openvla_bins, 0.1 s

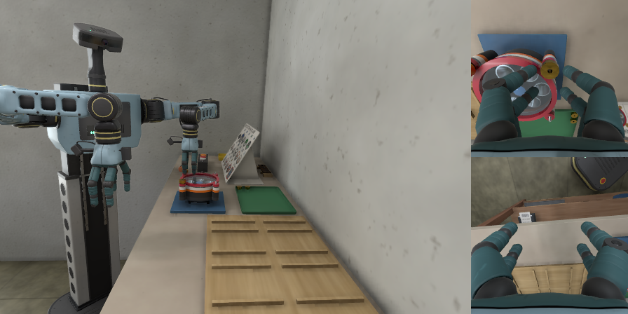R -320 94 672, -4 97 22, -1 -22 98, 87, tips 19 -52 131, 19 52 131, -19 52 131, -19 -52 131. L -188 50 1065, -5 97 23, -9 -23 97, 35, tips 18 26 131, 19 -25 131, -19 -25 131, -19 25 131. Base. Camera 422, 5 -97 -23

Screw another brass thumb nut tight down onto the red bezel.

128 128 128 128 128 128 200 128 128 128 128 128 128 128 128 128 128 128 128 127 127 130 130 88 119 80 128 128 128 128 128 128 128 128 128 128 128 128 128 128 128
